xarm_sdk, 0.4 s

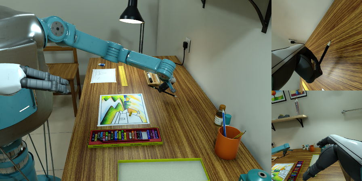R 487 -47 384, -30 74 -60, 86 49 17, 96, tips 15 -12 123, 21 106 124, 4 106 125. L 343 658 44, -51 3 -86, -6 -100 0, 0, tips 18 -36 106, 19 -53 108, 6 -44 65. Camera 896 -234 591, -56 69 -47, 77 63 1
right.set_servo_cartesian([487.2, -46.8, 384.4, 164.7, -51.2, 131.7])
right.set_gripper_position(850)
right.move_thumb(15.0, -12.0, 123.1)
right.move_index(21.2, 105.6, 124.3)
right.move_middle(4.0, 106.3, 125.3)
left.set_servo_cartesian([343.2, 658.1, 44.0, -179.7, 30.7, -3.1])
left.set_gripper_position(0)
left.move_thumb(17.8, -36.2, 106.1)
left.move_index(19.1, -52.6, 107.8)
left.move_middle(6.0, -44.1, 64.8)

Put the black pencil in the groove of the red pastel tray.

right.set_servo_cartesian([487.1, -46.7, 384.4, 164.7, -51.2, 131.7])
left.set_servo_cartesian([344.0, 655.0, 48.1, -179.8, 30.7, -4.3])
left.move_thumb(18.4, -40.0, 104.3)
left.move_index(19.7, -49.8, 106.1)
left.move_middle(6.0, -44.1, 64.6)
